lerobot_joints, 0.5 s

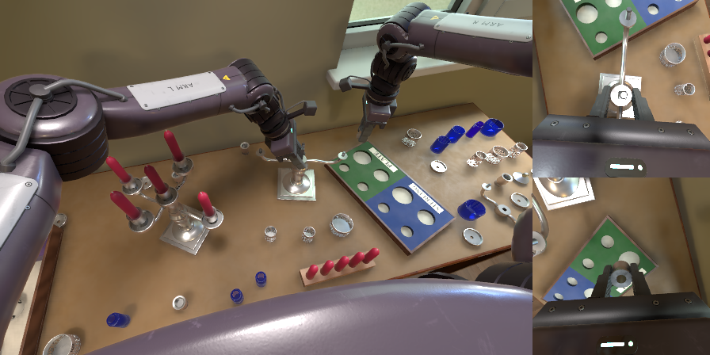R joints 108 51 -126 76 -71 15 -133, 541 -400 924, 0 0 -100, 92 -39 0, 28. L joints 92 -9 -112 58 -44 29 -118, 503 -205 913, -14 -49 -86, -96 28 -1, 33. Torso joints 741. Base. Camera 125 -20 1440, 54 -13 -83, -23 -97 0
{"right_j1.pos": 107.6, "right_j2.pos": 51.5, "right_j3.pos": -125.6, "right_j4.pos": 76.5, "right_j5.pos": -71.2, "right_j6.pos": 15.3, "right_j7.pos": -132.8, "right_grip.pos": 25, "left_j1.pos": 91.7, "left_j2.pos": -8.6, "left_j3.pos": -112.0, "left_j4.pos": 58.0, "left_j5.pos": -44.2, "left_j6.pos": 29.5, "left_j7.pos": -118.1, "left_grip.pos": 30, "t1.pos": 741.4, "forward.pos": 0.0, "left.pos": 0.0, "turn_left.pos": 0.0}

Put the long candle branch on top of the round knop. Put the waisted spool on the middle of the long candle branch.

{"right_j1.pos": 107.5, "right_j2.pos": 51.4, "right_j3.pos": -125.6, "right_j4.pos": 76.3, "right_j5.pos": -71.2, "right_j6.pos": 15.4, "right_j7.pos": -132.9, "right_grip.pos": 18, "left_j1.pos": 91.5, "left_j2.pos": -8.6, "left_j3.pos": -112.1, "left_j4.pos": 57.9, "left_j5.pos": -44.1, "left_j6.pos": 29.4, "left_j7.pos": -118.2, "left_grip.pos": 42, "t1.pos": 741.1, "forward.pos": 0.0, "left.pos": -0.2, "turn_left.pos": 0.0}
